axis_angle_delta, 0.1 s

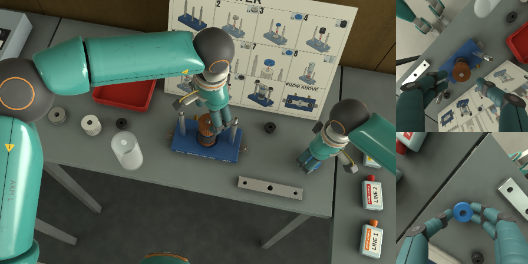R 469 -312 25, 0 0 -100, -66 76 0, 30, tips 0 -24 145, 12 23 147, -12 23 147. L 494 -40 161, 1 1 -100, 77 64 1, 52, tips 0 35 145, 12 -34 147, -12 -34 146. Base. Camera 116 -65 905, 40 5 -91, 13 -99 0

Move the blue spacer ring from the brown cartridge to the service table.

right position: 0.0 0.0 -0.7; gripper: 3.0; thumb: 0.0 -0.1 0.0; index: 0.0 0.1 0.0; middle: 0.0 0.1 0.0
left position: 0.0 0.0 -3.1; rotation: -0.62 -0.78 -0.06 0.1; gripper: 4.6; thumb: 0.0 -0.4 0.0; index: 0.0 0.5 -0.1; middle: 0.0 0.4 0.0
